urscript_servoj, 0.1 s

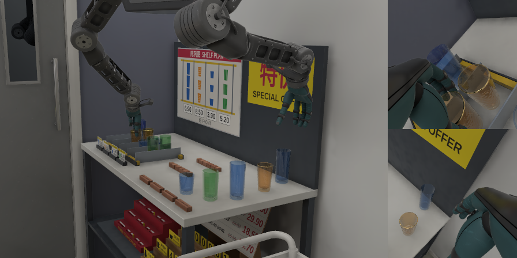R joints -58 2 17 138 32 -54 -11, 194 -284 269, -13 20 -97, 99 -2 -14, 96, tips 15 -12 123, 21 106 124, 4 106 125, -13 107 122. L joints -16 49 -21 74 -4 -34 92, 339 571 84, 1 0 -100, -68 -73 -1, 49, tips 15 -13 125, 24 -76 125, 6 -78 125, -10 -42 56. Torso joints 725. Base. Camera -1003 -910 519, 75 63 -20, 65 -76 1
servoj([-1.0182, 0.0398, 0.2973, 2.4062, 0.5670, -0.9490, -0.1843]) # right
rq_move(0) # right
set_thumb([0.015, -0.012, 0.123]) # right
set_index([0.021, 0.106, 0.124]) # right
set_middle([0.004, 0.106, 0.125]) # right
set_ring([-0.013, 0.107, 0.122]) # right
servoj([-0.2767, 0.8573, -0.3694, 1.2918, -0.0640, -0.5849, 1.6021]) # left
rq_move(125) # left
set_thumb([0.015, -0.013, 0.125]) # left
set_index([0.024, -0.076, 0.125]) # left
set_middle([0.006, -0.078, 0.125]) # left
set_ring([-0.010, -0.042, 0.056]) # left
set_torso([0.725])
set_base([0.000, 0.000, 0.0000])

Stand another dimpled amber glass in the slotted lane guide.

servoj([-0.2777, 0.8573, -0.3690, 1.2925, -0.0646, -0.5853, 1.6029]) # left
rq_move(85) # left
set_thumb([0.015, -0.007, 0.125]) # left
set_index([0.024, -0.085, 0.125]) # left
set_middle([0.006, -0.086, 0.125]) # left
set_ring([-0.010, -0.041, 0.061]) # left
set_base([0.000, 0.000, 0.0001])
